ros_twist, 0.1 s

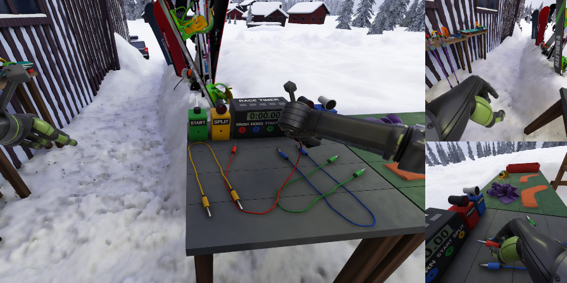R 658 -356 868, 65 1 -76, -2 -100 -2, 1, tips 15 36 124, 16 60 125, 6 45 63, -10 43 56, -22 41 51. L 588 309 949, 46 -46 -76, -71 -71 0, 17, tips 15 -24 124, 15 -69 126, 6 -43 75, -10 -40 66, -22 -39 60. Base. Camera 111 -10 1220, 84 -10 -54, -11 -99 0

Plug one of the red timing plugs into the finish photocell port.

right_twist: {linear: {x: -0.011, y: -0.003, z: 0.007}, angular: {x: 0.00, y: 0.00, z: 0.00}}
right_gripper: {position: 0.000}
right_thumb: {thumb_x: 0.000, thumb_y: 0.000, thumb_z: 0.000}
right_index: {index_x: 0.000, index_y: 0.000, index_z: 0.000}
right_middle: {middle_x: 0.000, middle_y: 0.000, middle_z: 0.000}
right_ring: {ring_x: 0.000, ring_y: 0.000, ring_z: 0.000}
right_little: {little_x: 0.000, little_y: 0.000, little_z: 0.000}
left_twist: {linear: {x: -0.009, y: -0.003, z: 0.006}, angular: {x: 0.00, y: 0.00, z: 0.00}}
left_gripper: {position: 0.018}
left_thumb: {thumb_x: 0.000, thumb_y: 0.000, thumb_z: 0.000}
left_index: {index_x: 0.000, index_y: 0.000, index_z: 0.000}
left_middle: {middle_x: 0.000, middle_y: 0.000, middle_z: 0.000}
left_ring: {ring_x: 0.000, ring_y: 0.000, ring_z: 0.000}
left_little: {little_x: 0.000, little_y: 0.000, little_z: 0.000}
cmd_vel: {linear: {x: 0.025, y: 0.005}, angular: {z: 0.00}}
